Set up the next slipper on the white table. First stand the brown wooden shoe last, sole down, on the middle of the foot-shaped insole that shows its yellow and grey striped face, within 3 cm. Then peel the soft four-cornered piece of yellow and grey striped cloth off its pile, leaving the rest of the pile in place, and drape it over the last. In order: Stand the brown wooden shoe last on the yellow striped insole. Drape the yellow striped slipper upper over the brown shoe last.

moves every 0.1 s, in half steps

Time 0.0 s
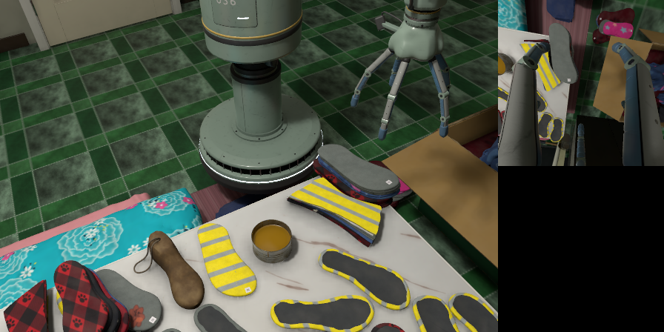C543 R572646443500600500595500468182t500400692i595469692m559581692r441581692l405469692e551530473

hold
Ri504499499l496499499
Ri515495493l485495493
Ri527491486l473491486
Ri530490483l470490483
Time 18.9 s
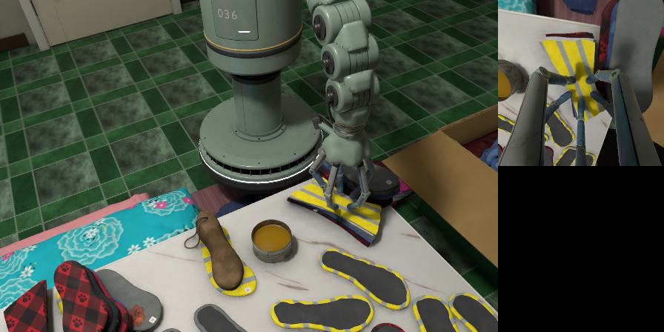C543 R540690421500600500594500466040t500473691i525492691m515521691r485521691l476492691e527574456

R500512500
R500512500
R500512500
R500512500
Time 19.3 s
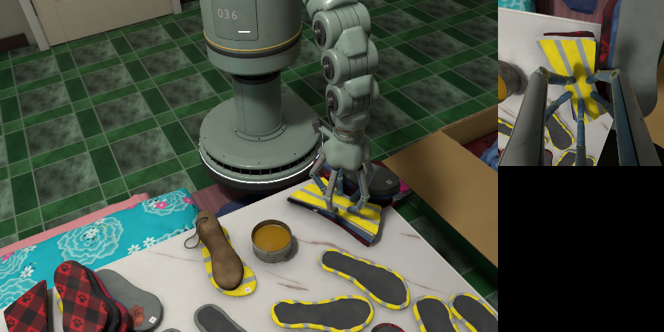C543 R540692422500600500594500466040t500473691i525492691m515521691r485521691l476492691e527577457

R500512500
R500500500
Rt500502499i497501499m498497499r502497499l503501499
Rt500506498i490503497m494491497r506491497l509503497
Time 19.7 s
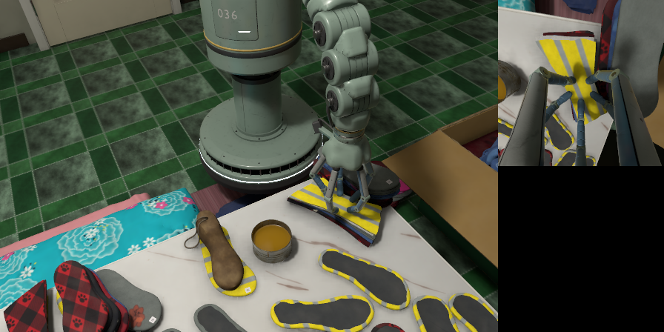C543 R540692421500600500594500466037t500475690i523492690m514520691r486520691l478493690e527577457

Rt500511497i484505495m490486495r510486495l515505495
Rt500510497i486504495m491488495r509488495l513504495
Rt500508498i491503497m494492497r506492497l510503497
Rt500491504i513496505m509512505r491512505l487496505
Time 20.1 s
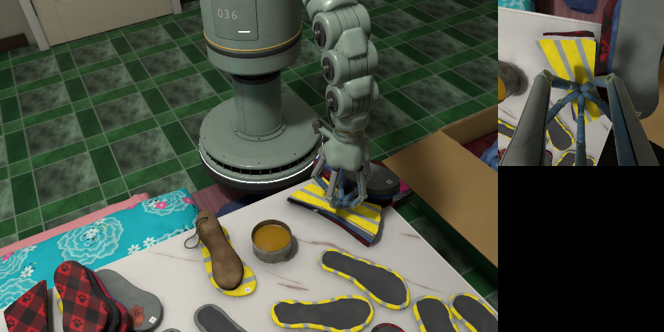C543 R540692422500600500594500466009t500486687i509497686m505507686r495507686l491497686e527577457

Rt500492504i509497506m505507505r495507505l490497506
Rt500498503i504499504m502503504r498503504l496499504
Rm498498501r501498501l502501501
R500502500t500504500i496501500m497496500r503496500l504501500
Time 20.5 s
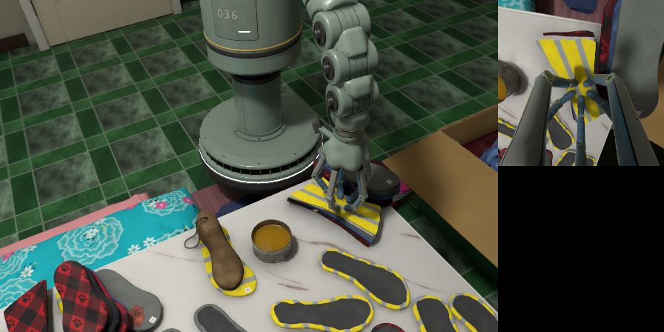C543 R540692421500600500594500466023t500481692i516495691m510514692r490514692l484495691e527577457

R500504500t500505500i495502500m497495500r503496500l504501500
R500506500t500505500r503496500l504501500
Rt500505500i495502500m497495500r503495500l504501500
Rt500506499i494502499m496495499r504495499l505501500
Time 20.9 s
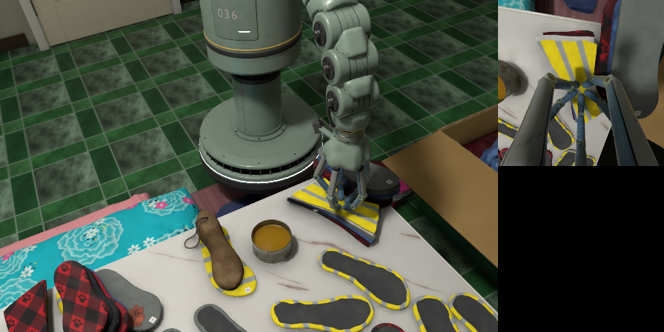C543 R540692421500600500594500466014t500486692i513496692m507510692r493510692l487496692e527577457

Rt500506499i494502499m496494499r504495499l505502500
Rt500505500i493502499m496494499r504495499l505502500
Rt500504501i498501500m497495500l505502500
Rt500505500i498501499m496495499r504495499l506502499
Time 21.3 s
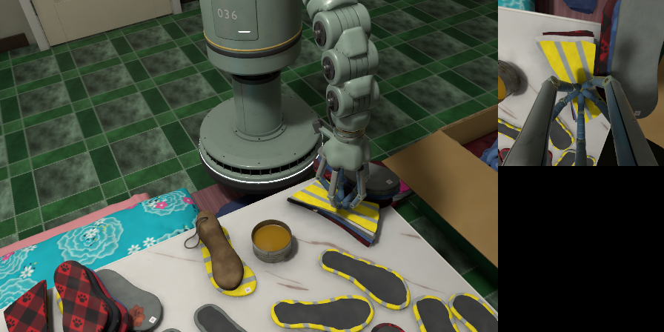C543 R540692421500600500594500466005t500492692i513496693m505506693r494508692l492498692e527577457

Rt500506499m496494499r504494499l506502499
R498506500t500507499m498498499r504494499l506502499
Rr502498499l507502499
R498506502t500508499l508503499
Rt500505498m498497498r503496498l506502498
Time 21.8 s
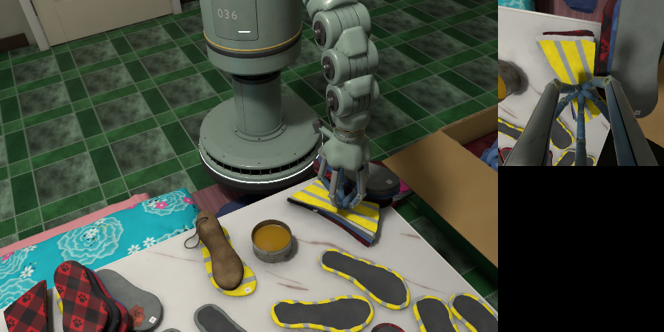C543 R540692421500600500594500466002t500495693i511496692m504506692r494508693l493498694e527577457

R498506502t500515493i482506493m488483491r513482491l521507490
Rt500528484i465511481m478469479r524467478l538512477
Rt500537477i454515470m471460468r531458466l550516465
Rt500536478i456514471r530459467
hold
Ri458514472
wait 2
R500500504t500531481i462512475m474464472r527463471l545515469
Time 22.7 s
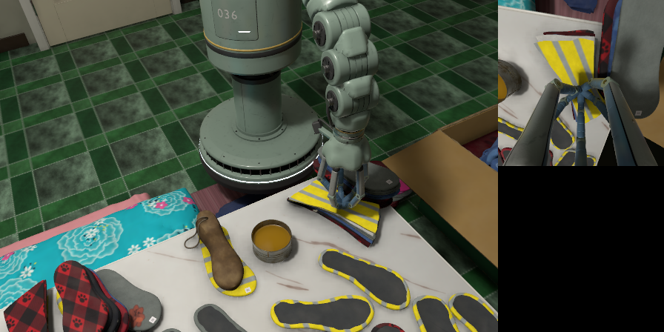C543 R540692421500600500594500466000t500498692i507498690m503503691r497505692l494498693e527577457

R500496504t500511491i481506489m488483487r513482486l523507485
R500496502t500485498i509497499m506508498r495507497l492497496
R502496502t500475501i520493502m514520501r487518500l479493499
hold
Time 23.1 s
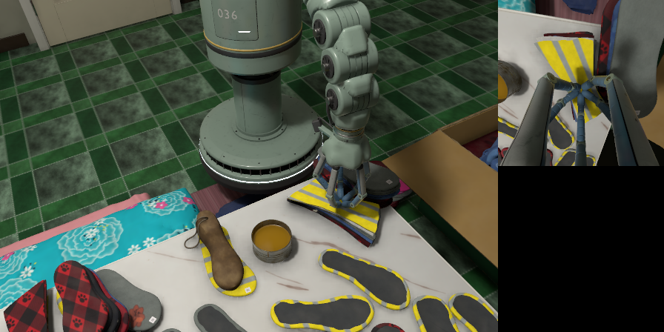C543 R540691422500600500594500466018t500483690i515495690m508511689r491512690l486495690e527576457

Ri512496502
Rt500497500
hold
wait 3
R500502500
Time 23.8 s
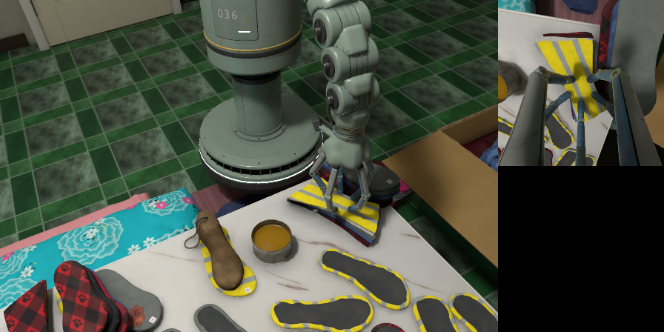C543 R540691422500600500594500466044t500471691i527491692m517523691r483523692l473491691e527575457

R500508500
R500510500
R500510500
hold
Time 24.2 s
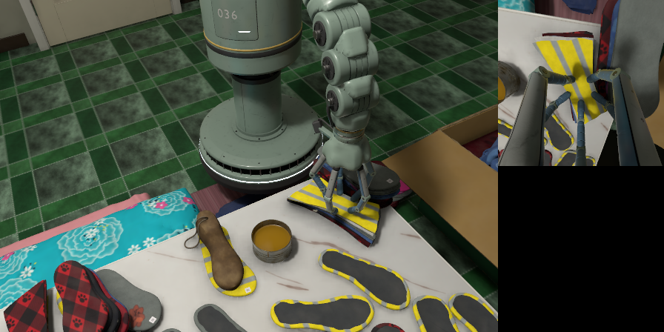C543 R540692422500600500594500466044t500471691i527491691m517523691r483523691l473491691e527577457

hold
Rl499500500
hold
Rm501501500r499501500
Rl498499501
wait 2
Rt500505500i496501500m498497500r502497500l504501500
hold
Rt500505500i495502500m497497500r502497500l504501500
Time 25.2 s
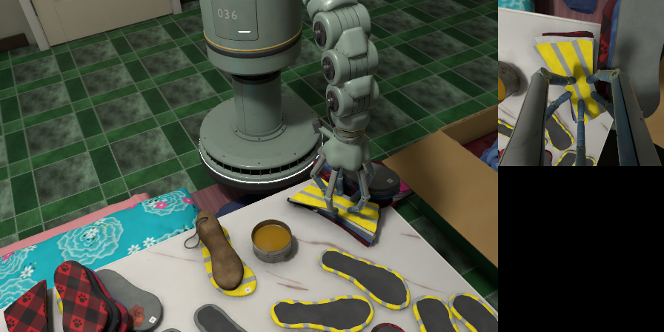C543 R540692422500600500594500466040t500474692i525492691m516521691r484522691l475492691e527577457

Rt500505500i495502500m497496500r503496500l505501500
Rt500505500
Rt500506500i495502500m497496500r503496500l505502500
Rt500506500i495502500m497496500r503496500l505502500
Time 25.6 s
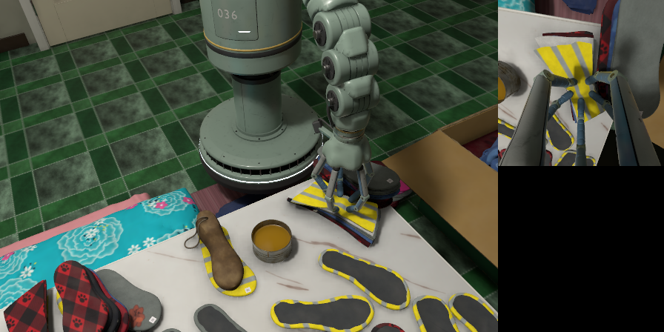C543 R540692422500600500594500466032t500479692i522493692m513518692r486519692l479493692e527577457

R500504500t500506500i494502500m497496500r503496500l505502500
Rt500507500i494502500m497495500r503495500l506502500
R500506500t500507499i493502499m496495499r503495499l506502499
Rt500508499i493502499m496495499r504495499l506502499
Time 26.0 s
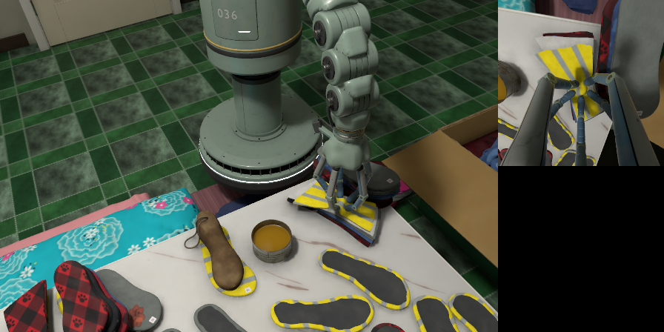C543 R540692422500600500594500466023t500485692i519494692m511515692r489515692l483495692e527577457

Rt500503499i493502499m496495499r504495499l507502499
Rt500501499i498501499
Rm496495500r503495500l506502499
R500504502m497496500l507502499
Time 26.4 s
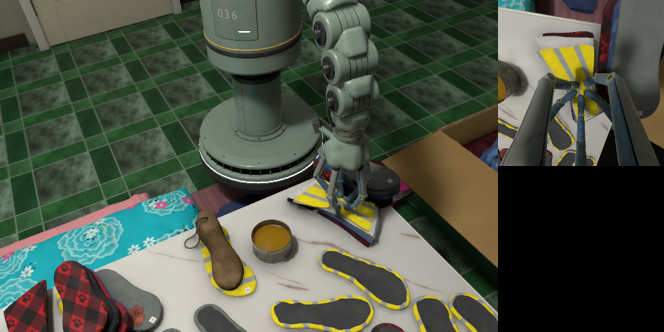C543 R540692422500600500594500466017t500486692i519494692m508511692r491513692l486496692e527577457

Rm496495499r504495499
R500506502m495494499r504494499l507502499
Rr502497499l503501499
R500506502502500502500i498501499m497496498l505502498
Rt500514494i480506492m487482490r513482490l522507490
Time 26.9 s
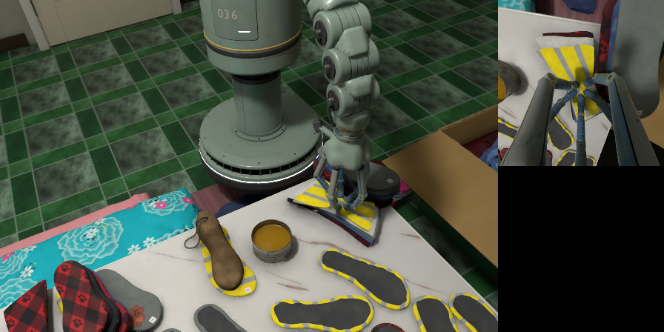C543 R540692422500600500594500466015t500486692i517494691m507510693r491512692l488496693e527577457

R498506502t500527487i464512482m477468478r523468479l538512478
Rt500534482i455514474m470459469r530459470l548516469
Rm471460470
Ri459513475
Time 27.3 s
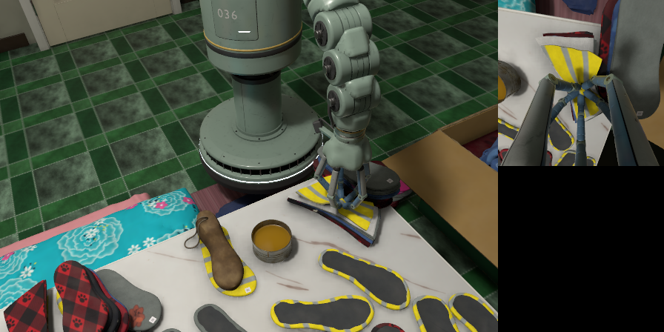C543 R540692422500600500594501466008t500490690i512496690m506508691r493509691l492497691e527577457

Rr528461472
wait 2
R500492502
R500478502
R498462500
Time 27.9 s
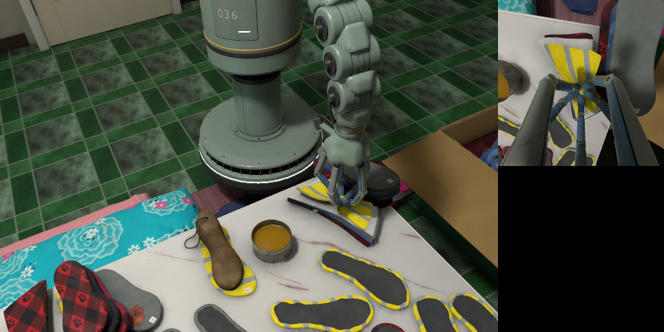C543 R540689422499600500594501466008t500491690i512496690m506508691r493509691l492497691e527575457

R498450500
R500436500
R502428500m472461471
R502430498
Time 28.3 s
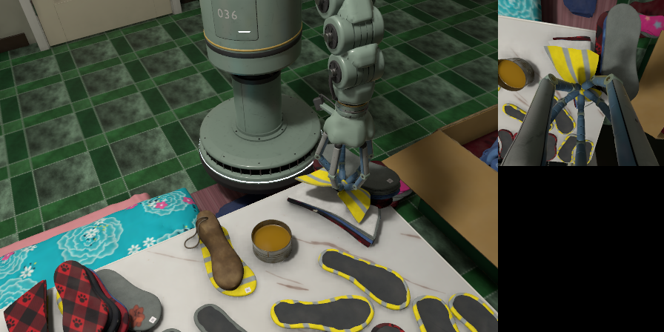C543 R540675422500600500594500466008t500491690i512496690m506508691r493509691l492497691e527561456

R500444502
R500468502
hold
hold
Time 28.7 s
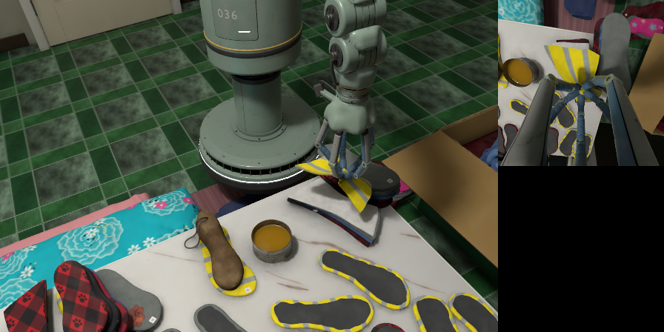C543 R540670422499600501594501466008t500491690i512496690m506508691r493509691l492497691e527554457

hold
hold
hold
hold
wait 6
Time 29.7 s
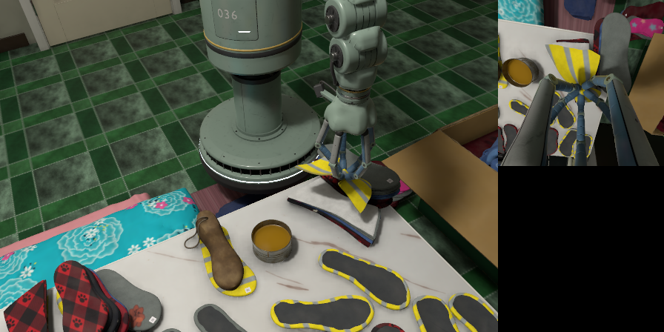C543 R540670422499600501594501466007t500491689i512496690m506508691r493509691l492497691e527554457

hold
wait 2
R487492492500510500500
R469484486500520500500
R454478483500526500500
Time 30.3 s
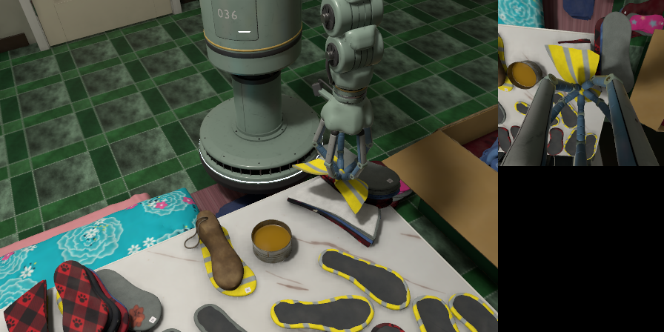C543 R537668421499600501591501460007t500491689i512496690m506508691r493509691l492497691e525553456

R446476482500532500500
R442482479498536500500
R442490479496536500500
R442496477496536500500
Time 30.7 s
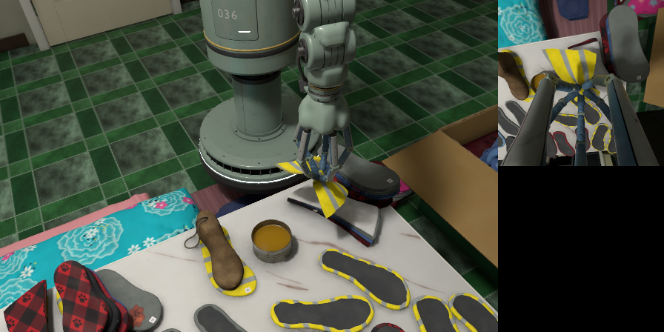C543 R525664416500600499579499438007t500491689i512496690m506508691r493509691l492497691e517550454

R442498479496536500500
R440500479496536502500
R442500479496534502500
R442500479496536500500
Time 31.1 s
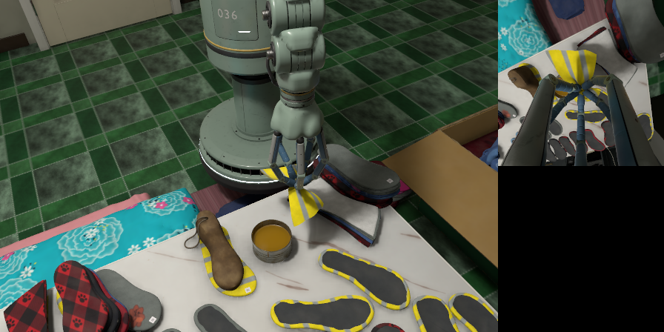C543 R513664412500600496560497420007t500492689i512496689m506508691r494509691l492497691e509550453

R442500479496536500500
R442500479496536502500l544514471
R442502479496534502500t500529484
R442502479496536502500
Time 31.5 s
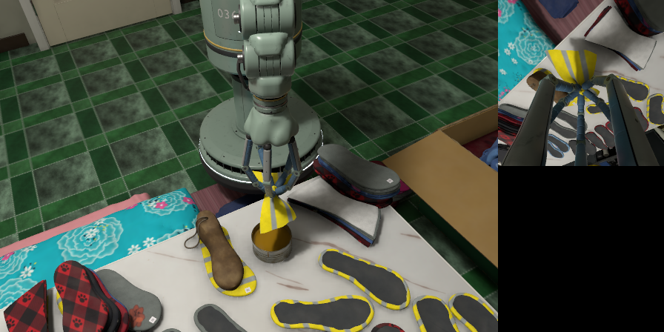C543 R500664407499600494537495407007t500492689i512496689m506508691r494509691l492498691e501552452

R442502479496536500500
R444500479494536499500e478516501
R440498477494536501500
R444500479496536502500
